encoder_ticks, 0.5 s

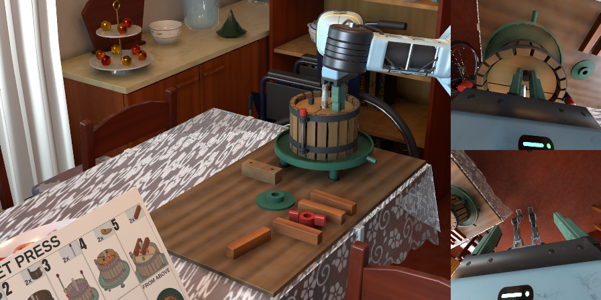R joints 151 28 -90 99 -57 101 -105, 419 -100 418, 0 0 -100, 0 -100 0, 110. L joints -26 110 52 124 98 -81 -116, 405 348 192, 0 0 -100, -26 97 0, 15. Torso joints 406. Base. Camera -861 1655 906, 73 -54 -42, -60 -80 -3
3768,2366,1029,3180,1402,3194,852,110,1748,3297,2635,3457,3162,1127,726,15,406,0,0,2048

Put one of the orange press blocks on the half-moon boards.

3768,2366,1029,3180,1402,3194,852,110,1751,3297,2636,3457,3164,1124,725,32,406,0,0,2048
